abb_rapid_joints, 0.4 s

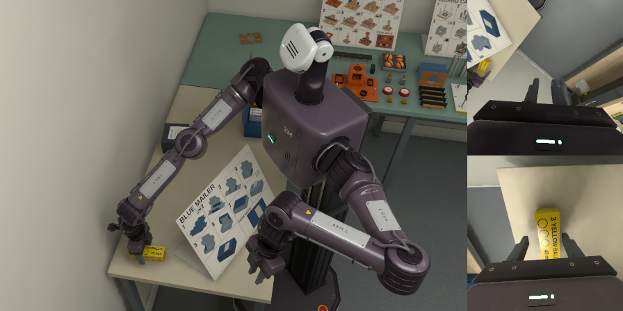R joints 64 -2 -117 11 -59 22 -29, 580 -157 864, -6 6 -100, -60 -80 -2, 68. L joints 120 73 -111 141 -82 -2 157, 370 253 1186, 24 -1 -97, 0 100 -1, 24. Torso joints 924. Base. Camera 720 734 2382, -33 -56 -76, -87 50 0
T_ROB_R: MoveAbsJ [63.7,-2.4,-116.7,11.1,-59.2,21.8,-29.1], vmax, fine, tool0;
T_ROB_R: g_MoveTo 68.3;
T_ROB_L: MoveAbsJ [119.5,73.0,-111.5,141.0,-82.0,-2.5,157.2], vmax, fine, tool0;
T_ROB_L: g_MoveTo 24.4;
Set_torso [924.3];
Set_base [0.0,0.0,0.0];

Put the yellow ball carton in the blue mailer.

T_ROB_R: MoveAbsJ [61.9,-4.5,-139.0,11.3,-47.2,38.1,-12.2], vmax, fine, tool0;
T_ROB_R: g_MoveTo 40.3;
T_ROB_L: MoveAbsJ [119.5,73.0,-111.5,141.0,-82.0,-2.4,157.1], vmax, fine, tool0;
Set_base [0.1,-0.1,0.0];
